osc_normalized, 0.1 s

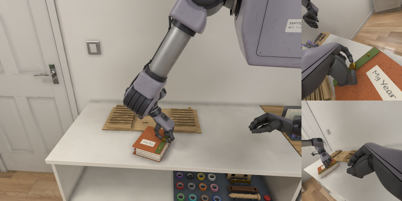R 212 -17 194, -19 83 -53, 92 34 20, 4, tips 15 37 125, 21 57 125, 5 57 125, -12 57 122, -30 58 110. L 220 358 57, 0 0 -100, 25 97 0, 14, tips 15 -25 109, 22 -63 110, 5 -45 63, -12 -43 56, -28 -40 51. Base. Camera -559 207 690, 85 24 -46, 26 -97 -2

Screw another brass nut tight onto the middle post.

[0.000, 0.000, 0.000, 0.000, 0.000, 0.000, 0.91, 0.000, 0.000, 0.000, 0.000, 0.000, 0.000, 0.000, 0.000, 0.000, 0.000, 0.000, 0.000, 0.000, 0.000, 0.000, 0.004, 0.001, 0.002, 0.000, -0.002, 0.310, 0.54, 0.000, 0.000, 0.000, 0.000, 0.000, 0.000, 0.000, -0.002, 0.007, 0.000, 0.002, 0.012, 0.000, 0.000, 0.000, 0.000, 0.000, 0.000]
